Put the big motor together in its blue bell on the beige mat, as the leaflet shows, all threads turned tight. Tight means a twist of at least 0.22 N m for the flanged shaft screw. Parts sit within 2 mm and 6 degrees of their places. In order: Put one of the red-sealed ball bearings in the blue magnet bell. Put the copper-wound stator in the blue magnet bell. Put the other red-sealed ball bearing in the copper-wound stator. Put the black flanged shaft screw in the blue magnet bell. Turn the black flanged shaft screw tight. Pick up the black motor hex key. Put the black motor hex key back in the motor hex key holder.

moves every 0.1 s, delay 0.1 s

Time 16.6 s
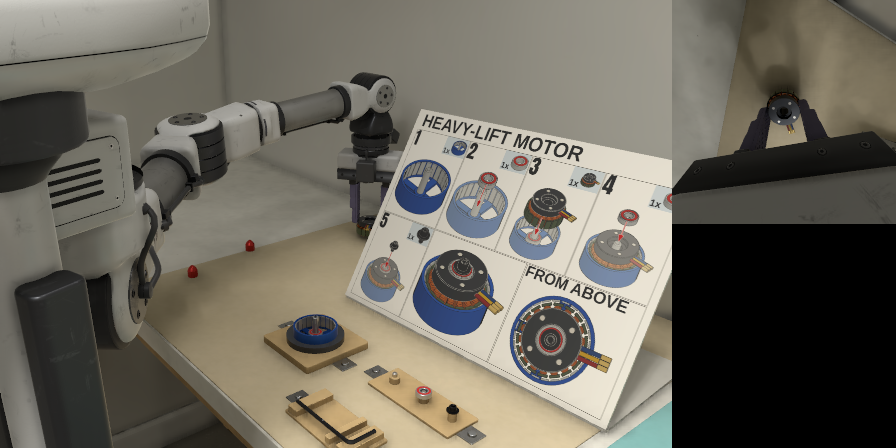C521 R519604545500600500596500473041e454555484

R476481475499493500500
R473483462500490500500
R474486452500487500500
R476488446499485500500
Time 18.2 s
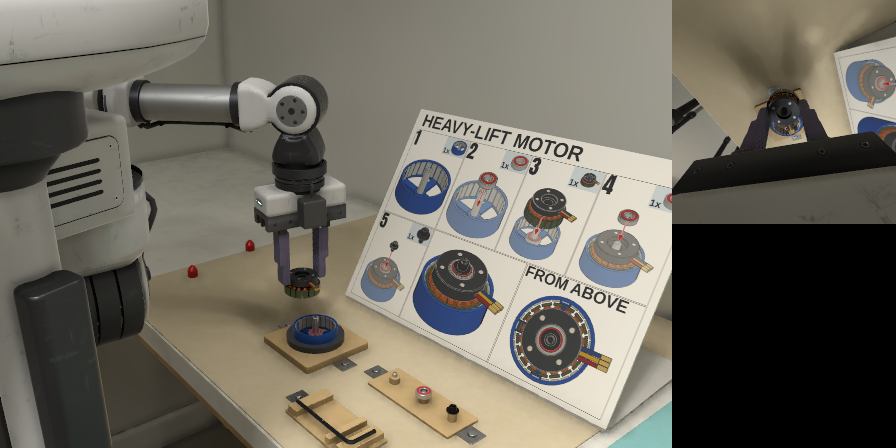C521 R493594460500600501588500548041e402539470

R513509473499493500500
R511508487
R506504495
R502501499500500499500
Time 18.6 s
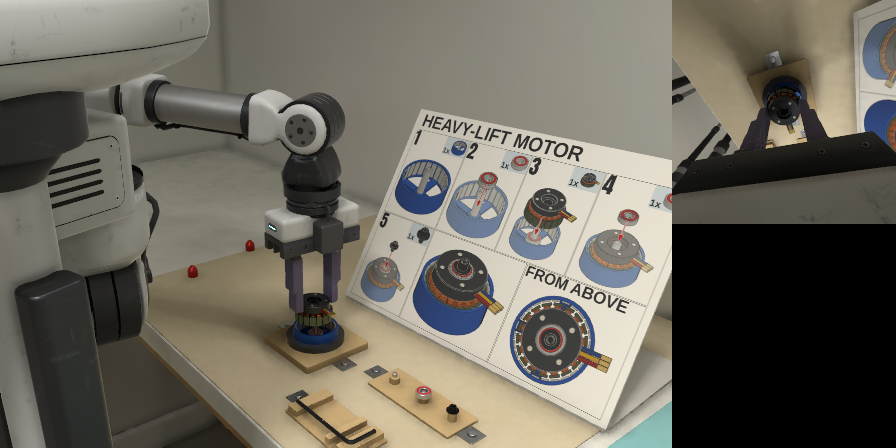C521 R497598449499600500583501556041e409536472

hold
hold
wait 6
R500501500500499500500
R500503500500498500500
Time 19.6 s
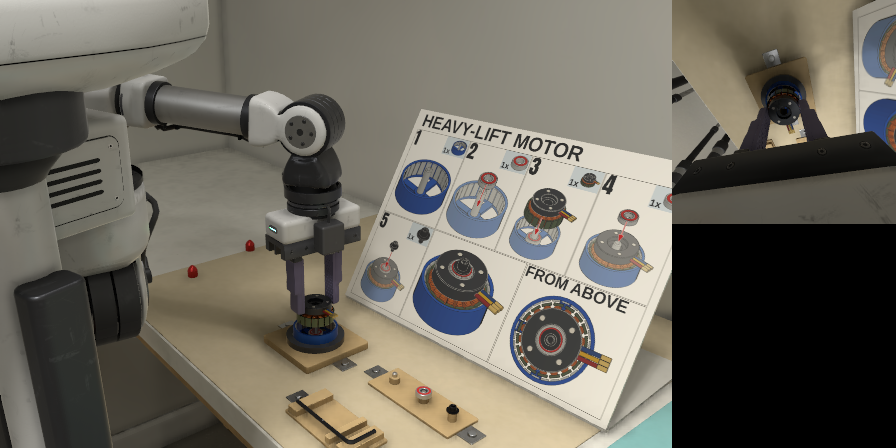C521 R497598449500600500583500556041e409536472

R500504500500498500500
R500503500
R500502500
R500502500
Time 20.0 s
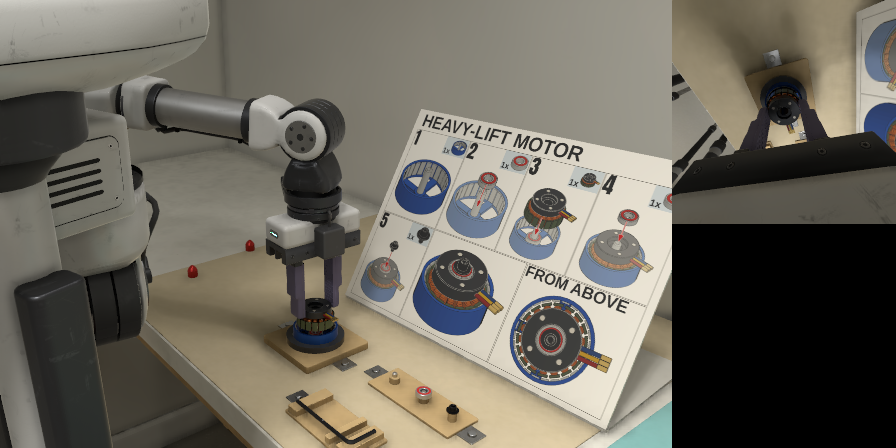C521 R497599449500600500582500557041e409536473

R500503500
R500503500
R500502500
R500502500
